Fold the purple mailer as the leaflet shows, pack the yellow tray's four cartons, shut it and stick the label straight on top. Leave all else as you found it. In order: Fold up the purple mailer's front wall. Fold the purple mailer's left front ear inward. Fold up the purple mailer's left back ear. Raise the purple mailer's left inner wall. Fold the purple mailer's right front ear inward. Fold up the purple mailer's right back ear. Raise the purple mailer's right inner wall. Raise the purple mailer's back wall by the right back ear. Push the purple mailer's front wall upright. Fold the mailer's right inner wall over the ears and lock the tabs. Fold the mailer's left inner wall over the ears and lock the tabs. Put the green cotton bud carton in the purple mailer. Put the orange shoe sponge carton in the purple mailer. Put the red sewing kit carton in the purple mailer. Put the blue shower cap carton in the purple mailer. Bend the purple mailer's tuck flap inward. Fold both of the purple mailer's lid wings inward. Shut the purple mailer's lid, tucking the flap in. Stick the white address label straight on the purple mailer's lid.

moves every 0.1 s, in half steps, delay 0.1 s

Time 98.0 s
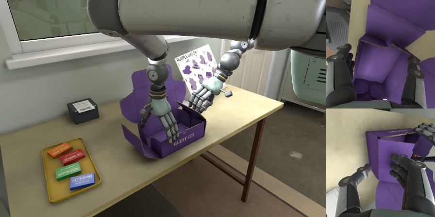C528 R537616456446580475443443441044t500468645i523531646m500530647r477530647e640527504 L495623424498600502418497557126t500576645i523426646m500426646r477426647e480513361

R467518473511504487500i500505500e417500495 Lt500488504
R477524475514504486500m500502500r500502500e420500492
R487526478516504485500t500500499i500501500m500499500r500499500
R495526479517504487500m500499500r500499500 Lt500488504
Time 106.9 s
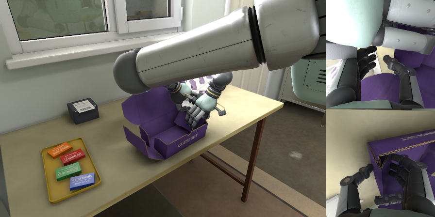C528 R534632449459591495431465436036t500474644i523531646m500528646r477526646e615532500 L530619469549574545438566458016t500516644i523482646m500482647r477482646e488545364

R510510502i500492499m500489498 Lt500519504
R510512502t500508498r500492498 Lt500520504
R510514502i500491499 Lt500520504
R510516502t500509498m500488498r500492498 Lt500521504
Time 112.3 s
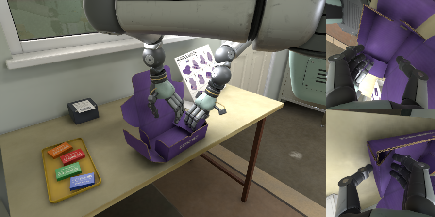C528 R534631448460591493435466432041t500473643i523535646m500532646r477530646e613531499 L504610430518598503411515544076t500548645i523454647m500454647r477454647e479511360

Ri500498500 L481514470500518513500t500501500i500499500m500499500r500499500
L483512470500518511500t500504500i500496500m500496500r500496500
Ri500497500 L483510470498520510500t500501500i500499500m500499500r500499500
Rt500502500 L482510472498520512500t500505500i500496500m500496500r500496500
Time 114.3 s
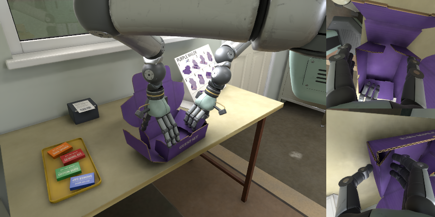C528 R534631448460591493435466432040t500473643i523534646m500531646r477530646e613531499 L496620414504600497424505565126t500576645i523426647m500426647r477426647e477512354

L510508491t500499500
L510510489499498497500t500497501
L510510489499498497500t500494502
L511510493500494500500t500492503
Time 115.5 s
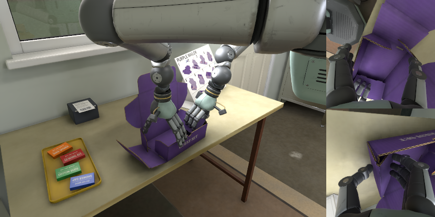C528 R534631448460591493435466432039t500474643i523534646m500530646r477530646e613531499 L501623417502600500408502538126t500578644i523426647m500426647r477424646e478516356

hold
Lr500503501
Ri500500501 Lt500489504
Rt500503500 Lr500503501
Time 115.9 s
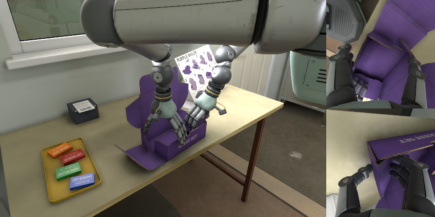C528 R534631448460591493435466432039t500473643i523533646m500530646r477530646e613531499 L501623418502600501406501534126t500576645i523426647m500426647r477425646e478517356

Rm500500501 Lr500503501
Rt500497502m500501501r500498500
R498500495500498500500t500496502r500495500 Lr500503501
R498500493502496501500m500501500
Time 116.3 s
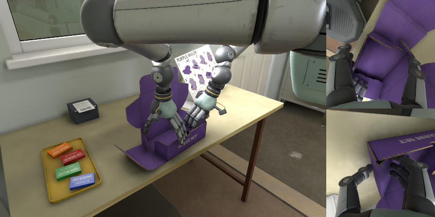C528 R534631448460591493435466432040t500473643i523534647m500531646r477530646e613531499 L501623418502600501406501534126t500576645i523426647m500426647r477426646e478517356

R498502493502494501500i500501500r500495500 Lr500503501
R498504493500494500500r500495500
R501506496t500507499i500496500m500496500r500498500
R503508499t500519494i500490498m500490498r500493498
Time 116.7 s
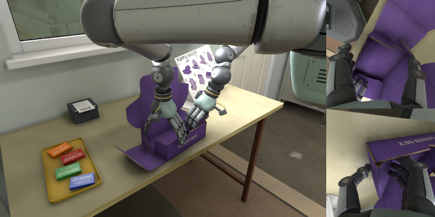C528 R533631446460591492438466429045t500469645i523535647m500532646r477525647e612531499 L501623418502600501406501534126t500576645i523426647m500426647r477426646e478517356

R503508499t500529489i500485497m500485497r500488496
R503506499t500527489i500486497m500487496r500487495 Lt500489505
R500502500500500500500t500524491i500487498m500487497r500485496
R497502501i500489498m500488497r500485496
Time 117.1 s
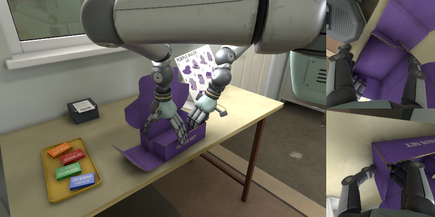C528 R535633447461592491438467429019t500484640i523523644m500521644r477518644e613532499 L501623418502600500406501533126t500576645i523426647m500426647r477426647e478517356

Rt500517494i500489498m500488497r500485496 Lt500489504
R498498499m500489497r500485495
R498496499t500517493i500492497m500490497r500486495 Lr500502501
R498498499t500517493i500492497m500490497r500486495 Lt500490503
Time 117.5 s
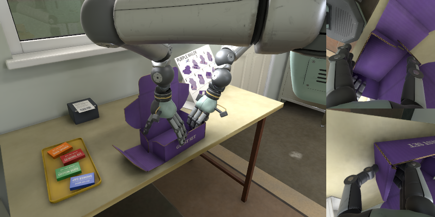C528 R535634447461592492438467429010t500488640i523517644m500515644r477514645e613532499 L501623418501600500406501533126t500575646i523426647m500426647r477426647e478517356

R497498501t500517493i500492497m500490497r500485495
R499496502i500492498m500490497 Lr500502501
Rt500516493i500492497r500485494
R498496499t500516493i500492497m500490496r500484493
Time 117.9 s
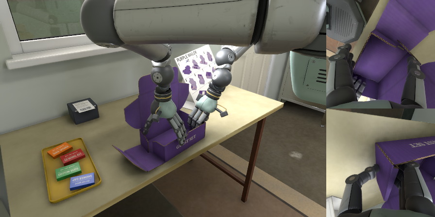C528 R535634448461592492438467429004t500491640i523514644m500513644r477511645e614532499 L501623418502600500406501533126t500576645i523426647m500426647r477426647e478517356

R500498500
hold
Lt500490503
hold
hold
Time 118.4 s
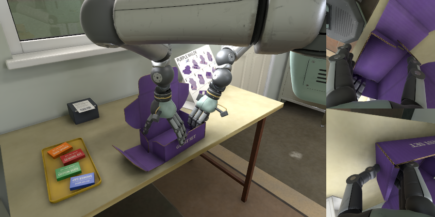C528 R536634448461592492438467429003t500491641i523514644m500513644r477511645e614532499 L501623418502600500406501533126t500576645i523426647m500426647r477426647e478517356

L505498498r500501500
L505488498t500492502i500502500m500502500e501490504
R500498500t500516493i500491497m500489496r500483493 L502476501498498495500t500496501i500503500m500503500r500502500
Ri500489496r500485493 L502466505499496496500t500493502i500507502m500507502r500506502
L502470511501492492500t500504498i500500499m500499499r500500499
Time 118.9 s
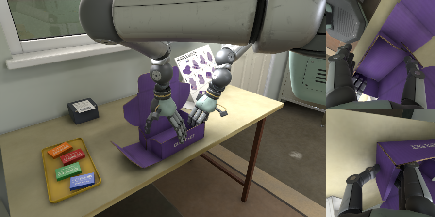C528 R535634448461592492438467429003t500491641i523515644m500513645r477510645e614532499 L502620418504600499406504533122t500568647i523428647m500428647r477428647e478515356

L499476519502488490500t500501498i500502499m500501499r500502499
R501498498 L499482525503486491500i500502499m500502499r500502499
L499484527503486491500t500499498i500504499r500504499
L499484525503484491500t500498499i500504500m500504500r500505500
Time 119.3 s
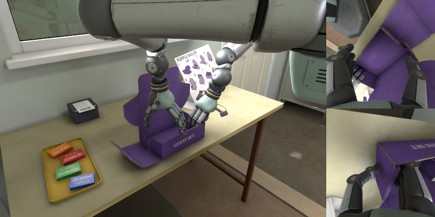C528 R535634448461592492438467429003t500491641i523515645m500513645r477510646e614532499 L501615422510599501404509525120t500568646i523432647m500431647r477431647e478513356

L501482526504484489500t500497500i500504500m500505500r500505500
L499484525504484489500t500497500i500505500r500505500
Rt500515493i500488495m500488495r500484492 L499484527503486491500t500496500m500504500r500505500
L499484527503486491500t500493500i500504500m500504500r500505500
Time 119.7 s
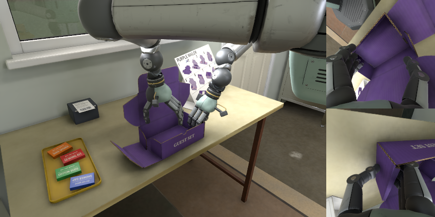C528 R535634448461592492438467429003t500491641i523515645m500513645r477510646e614532499 L501612428518598505402517514111t500566645i523437647m500437647r477437647e478514356

L501484526503484491500t500491500i500505500m500505500r500505500
L501484526503484491500t500492500m500507500r500505500
L502486524504486489500t500493500i500506500m500504500r500505500
L506492524504486489500t500493500m500506500r500505500
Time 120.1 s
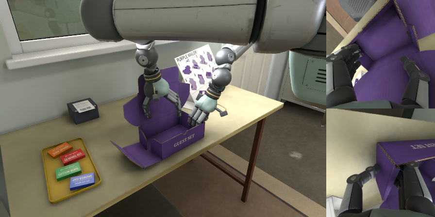C528 R535634448461592492438467429003t500491642i523514645m500512645r477510646e614532499 L501608435524597510403524503098t500557645i523442647m500442647r477443646e478515357

L513496522503484491500t500493500i500506500r500505500
L518500521503484491500t500494500i500505500m500507500r500505500
L522502521503486491500t500494500i500506500r500505500
Rt500514494i500488494 L525504520503486491500t500494500i500505500m500507500r500505500
